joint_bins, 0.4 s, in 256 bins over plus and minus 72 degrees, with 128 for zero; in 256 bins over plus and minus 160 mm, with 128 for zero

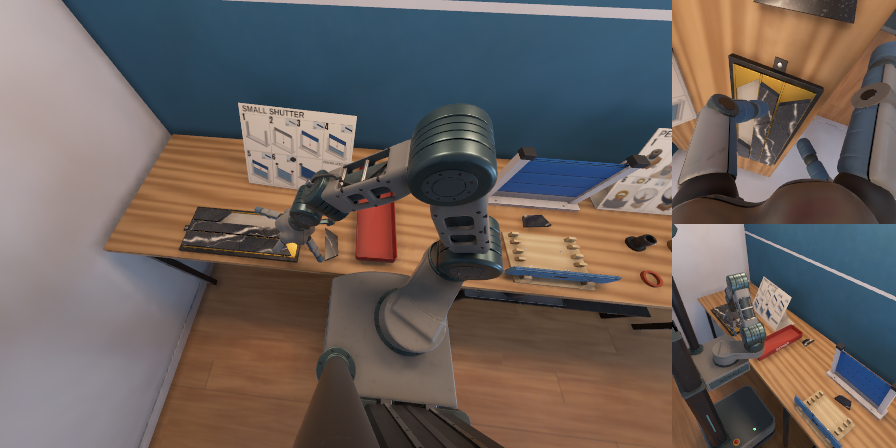R joints 33 -115 24 117 3 17 -72, 278 347 876, 10 37 -93, -89 45 8, 61, tips 0 -40 157, 124 0 138, 0 40 158, -123 0 139. Torso joints 580. Base. Head 6 63. Camera 3 169 1532, 45 4 -89, 10 -100 0

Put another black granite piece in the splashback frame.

152 122 122 138 120 127 167 98 128 128 128 128 128 128 128 128 128 128 128 128 129 128 128 128 128 128
